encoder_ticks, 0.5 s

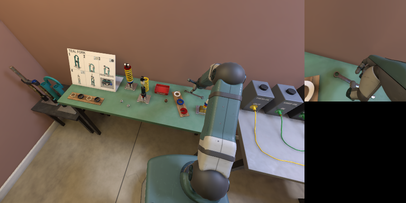R joints 14 53 89 5 25, 701 -126 51, 5 25 -97, 83 -54 -9, 14, tips 17 26 106, 17 67 107, 6 44 74. Torso joints 655. Base. Camera 14 176 798, 60 3 -80, 4 -100 0
2202,2648,3057,2101,2329,14,17,26,106,17,67,107,6,44,74,655,0,0,2048

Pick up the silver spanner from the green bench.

2197,2685,3029,2073,2288,14,17,26,106,17,67,107,6,44,74,655,0,0,2048
